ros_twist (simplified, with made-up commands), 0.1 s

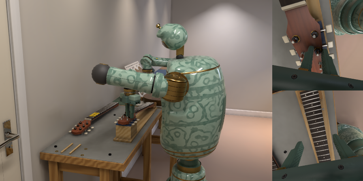R 339 -470 162, 0 0 -100, -100 1 0, 70. L 329 -14 126, 0 0 -100, -88 47 0, 20. Base. Camera -90 1447 606, 25 -94 -22, -97 -26 1

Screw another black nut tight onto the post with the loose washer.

right_twist: {linear: {x: 0.000, y: 0.000, z: 0.000}, angular: {x: 0.00, y: 0.00, z: 0.00}}
right_gripper: {position: 0.070}
left_twist: {linear: {x: 0.000, y: 0.000, z: 0.000}, angular: {x: 0.02, y: 0.00, z: 1.49}}
left_gripper: {position: 0.020}
cmd_vel: {linear: {x: 0.000, y: 0.000}, angular: {z: 0.00}}
